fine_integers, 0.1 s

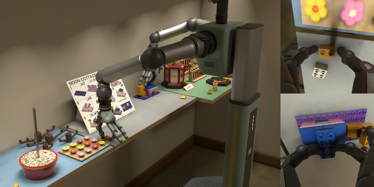R 595 -109 861, 1 15 -99, 2 99 15, 25, tips 0 -23 129, 23 78 145, 0 19 132, -23 78 145. L 360 631 800, -6 0 -100, 100 2 -6, 38, tips 0 29 145, 23 -101 131, 0 -27 146, -23 -102 129. Base. Camera -741 1928 1603, 54 -78 -32, -82 -57 0
59489,-10936,86120,368,31278,2387,2468,0,-2302,12879,2303,7794,14489,0,1937,13190,-2303,7808,14518,35953,63070,80035,-21645,-22142,632,3823,0,2916,14493,2303,-10095,13072,0,-2677,14618,-2303,-10246,12904,0,0,0

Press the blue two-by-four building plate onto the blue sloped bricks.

59436,-11076,86570,383,31164,3480,984,0,-1488,12523,2303,7757,14505,0,573,12489,-2303,7785,14530,35924,63053,80087,-21644,-22146,619,3814,0,2942,14493,2303,-10322,12849,0,-2692,14614,-2303,-10201,12961,0,2,-3
